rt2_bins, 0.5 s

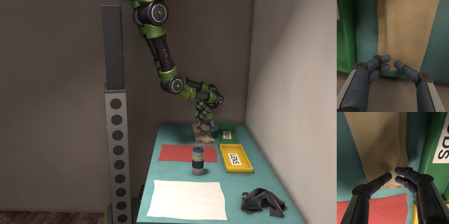R 435 -50 845, 7 -2 -100, 97 -25 7, 6, tips 0 -11 142, 12 12 145, -12 12 145. L 486 165 845, 8 -2 -100, -96 25 -8, 7, tips 0 11 143, 12 -13 145, -12 -12 145. Base. Camera -136 -1674 1491, 19 94 -28, 98 -20 -1

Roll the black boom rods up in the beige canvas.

0 124 129 126 128 132 128 218 128 127 128 128 128 128 128 129 128 124 129 127 129 134 128 219 128 130 129 128 126 129 128 127 129 128 128 128
